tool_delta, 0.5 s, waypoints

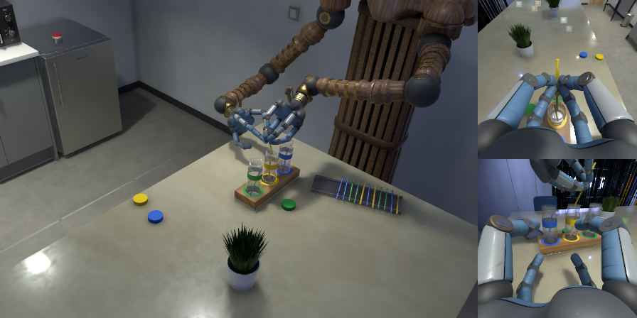R 135 994 1567, 53 0 -85, -60 70 -38, 97, tips 0 -58 179, 59 0 179, 0 58 179, -59 -1 179. L 161 873 1357, -57 43 -70, -74 -64 21, 8, tips 0 14 178, 13 -1 177, 1 -14 177, -13 1 178. Base. Camera 1123, 3 58 81, 100 -6 0

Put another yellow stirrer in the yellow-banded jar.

R500500500500500500501t500499499i500501499m500501500r500500500 L472472504500500500503t500502500i501500500m500499500r499500500 B500500500
